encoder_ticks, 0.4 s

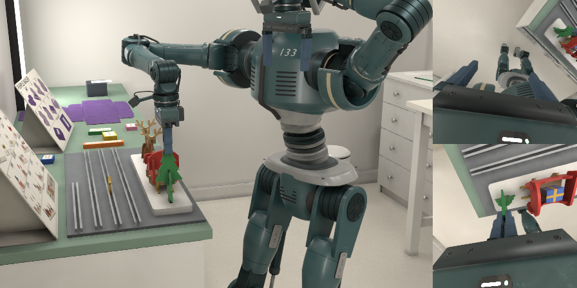R joints 96 43 -97 120 -87 85 101, 375 -136 182, 0 0 -100, -40 -92 0, 5. L joints 136 49 -81 125 -39 105 -95, 237 166 431, 0 0 -100, 0 -100 0, 110. Torso joints 474. Base. Camera 1205 1122 620, -60 -75 -27, -78 62 -1
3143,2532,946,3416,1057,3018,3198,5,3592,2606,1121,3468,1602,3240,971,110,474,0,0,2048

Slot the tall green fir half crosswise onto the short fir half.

3129,2531,938,3416,1039,3008,3199,0,3592,2606,1121,3468,1602,3239,971,110,474,0,0,2048
